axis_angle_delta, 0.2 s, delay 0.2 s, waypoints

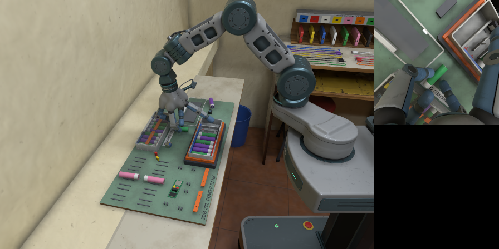R 526 -201 35, -17 3 -98, 19 98 0, 21, tips 0 -20 157, 126 0 136, 0 20 158, -20 0 125. Base. Camera 458 687 686, 4 -81 -59, -100 -2 -3

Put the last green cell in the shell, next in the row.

position: 0.0 0.0 -0.8; rotation: -0.12 -0.81 0.57 0.1; gripper: 2.1; thumb: 0.0 0.0 0.0; index: 0.0 0.0 0.0; middle: 0.0 0.0 0.0; ring: 0.0 0.0 0.0
base: 0.0 0.0 0.0
